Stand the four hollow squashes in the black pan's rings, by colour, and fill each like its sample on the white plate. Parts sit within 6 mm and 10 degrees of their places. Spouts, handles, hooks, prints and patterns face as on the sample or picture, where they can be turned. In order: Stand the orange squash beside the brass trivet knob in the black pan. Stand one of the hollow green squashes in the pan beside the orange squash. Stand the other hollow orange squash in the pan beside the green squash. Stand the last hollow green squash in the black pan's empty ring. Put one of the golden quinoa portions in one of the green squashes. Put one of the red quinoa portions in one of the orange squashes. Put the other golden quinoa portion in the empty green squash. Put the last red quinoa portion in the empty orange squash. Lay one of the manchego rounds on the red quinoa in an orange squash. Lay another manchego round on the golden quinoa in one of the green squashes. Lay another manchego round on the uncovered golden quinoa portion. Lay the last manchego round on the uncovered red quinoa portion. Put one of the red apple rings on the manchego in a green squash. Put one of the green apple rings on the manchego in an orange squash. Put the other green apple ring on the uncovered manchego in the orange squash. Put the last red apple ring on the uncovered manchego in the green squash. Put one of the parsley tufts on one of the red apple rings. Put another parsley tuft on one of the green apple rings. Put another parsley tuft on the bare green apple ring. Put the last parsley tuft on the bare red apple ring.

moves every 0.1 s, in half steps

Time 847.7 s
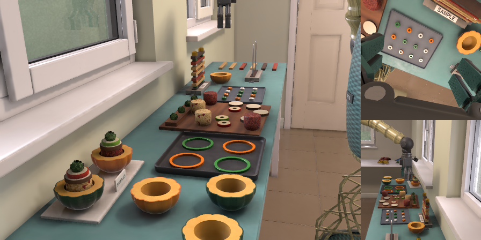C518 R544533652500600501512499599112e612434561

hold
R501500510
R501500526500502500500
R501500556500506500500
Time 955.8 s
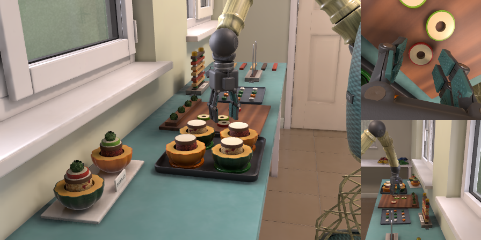C518 R531594543500600500596500527056e584454613

R500522500
R500514498
R500508498
hold
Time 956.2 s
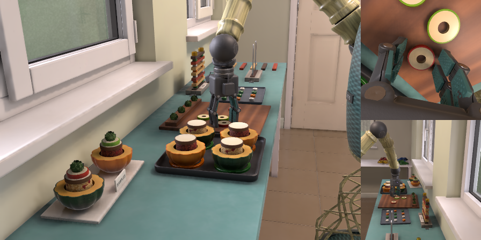C518 R531597542500600500596500527056e582455611

hold
R502498500500500500485
hold
hold
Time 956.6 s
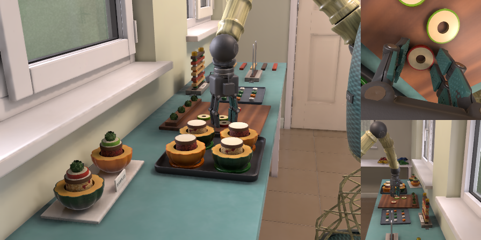C518 R532598543500600500596500527044e582455612

hold
hold
hold
R500484500
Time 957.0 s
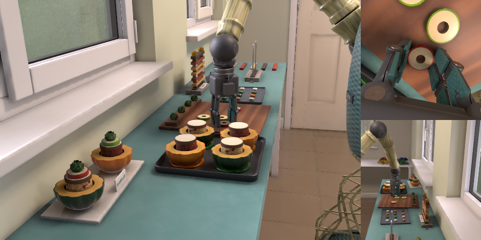C518 R532597543500600500596500527043e582455612

R499466496
R499442480e524484511
R497426460e525482503
R496430436e513482476
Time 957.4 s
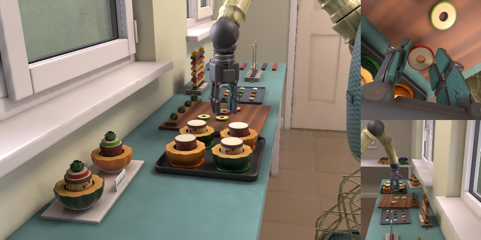C518 R531584537500600500596500527043e587452613

R497448416e500486452
R496468404e488492435
R495480400e481498428
R495488398e478504424
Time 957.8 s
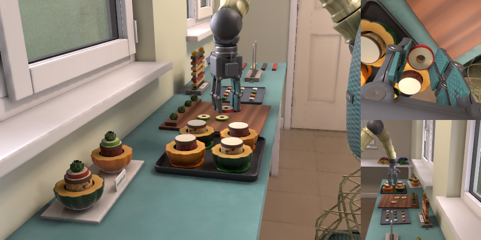C518 R530578516500600501596500527043e585450600

R495494396e478508424
R495498398e478512422
R495498398e478514422
R495500398e480516424
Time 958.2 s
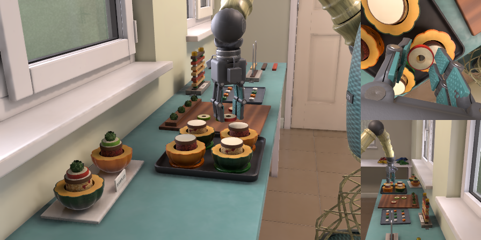C518 R529577494500600501596500527043e580452582

R495500396e484518421
R495500400e486520423
R496500406e487522429
R497500428
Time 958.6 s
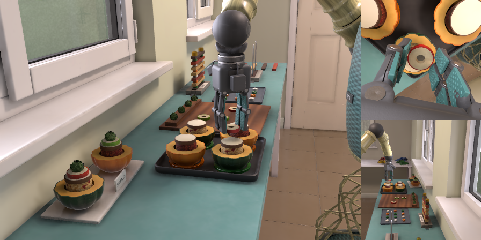C518 R528577472500600501596500527043e577457565

R498500454
R499498480
R499500494
R500500500498500500500
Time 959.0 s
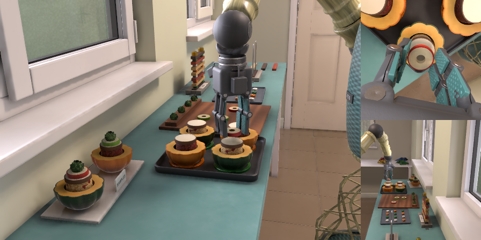C518 R528577468500600500596500527043e577458560

hold
R500502502
R500514502
R500524500
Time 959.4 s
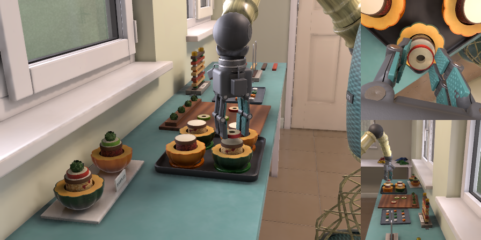C518 R528579468500600500596500527043e576458560

R502522500
R500512500500500500513
R500504500
hold
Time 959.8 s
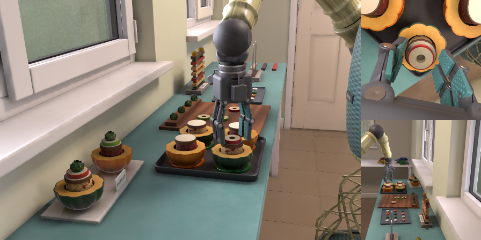C518 R528581468500600500596500527056e575459559

hold
hold
hold
R501486504e502496512
R500474516e505490524
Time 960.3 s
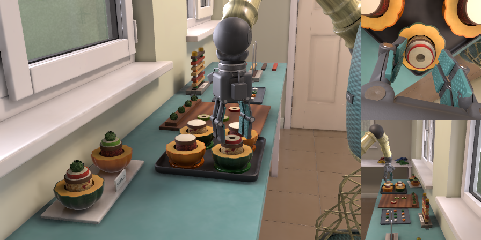C518 R528580469500600500596500527056e576459560

R502474548500498500500e508482547
R504484580500494500500e509478571
R505490600500490500500e511480585
R505494604500486500500e512484591
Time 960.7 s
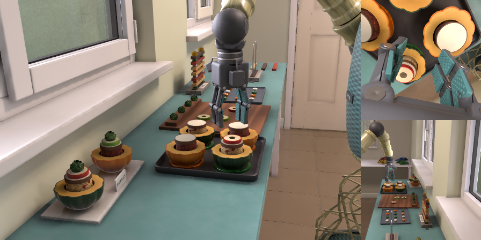C518 R529576487500600499595501532056e578455574

R505496602500486500500e511488589
R503498602502486500500e513490589
R503500604502486500500e513494589
R505500602502486498500e517498589
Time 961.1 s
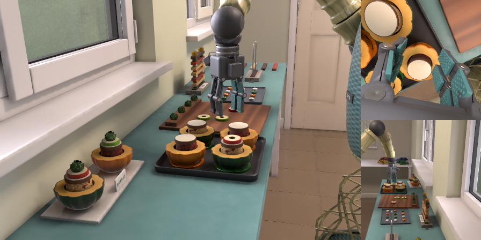C518 R530576509499600499591501543056e581452594

R505500602502488500500e519500588
R505500602502488500500e522502590
R503504602500486500500e523506588
R503508600500486500500e525510586
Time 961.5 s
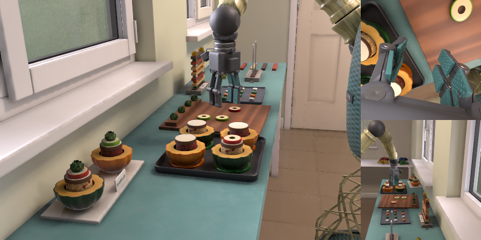C518 R531577531500600499586501552056e586453614

R505514602502488500500e525514584
R505520600502488500500e522518580
R504534592502486500500e515522571
R504546578502486500500e505526556
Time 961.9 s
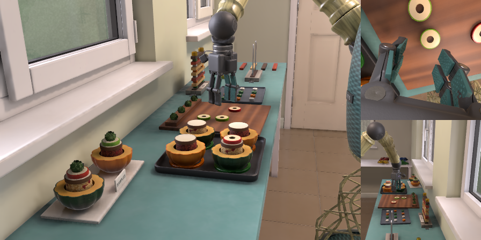C518 R532583552500600499580501560056e590457632

R502544548502488500500
R501536520502492500500
R499520504
hold
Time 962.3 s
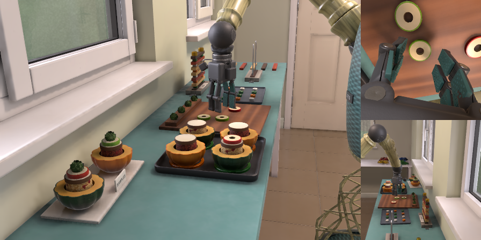C518 R532589557500600500577500564056e589460636

R500498500500500500500
hold
R500502498
R499516496
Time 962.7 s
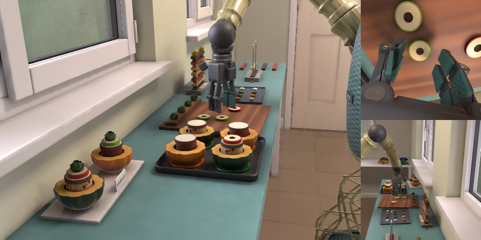C518 R532590557500600500577500564056e589461636

R499530496
R500532498e481514494
R500528500
R500522500
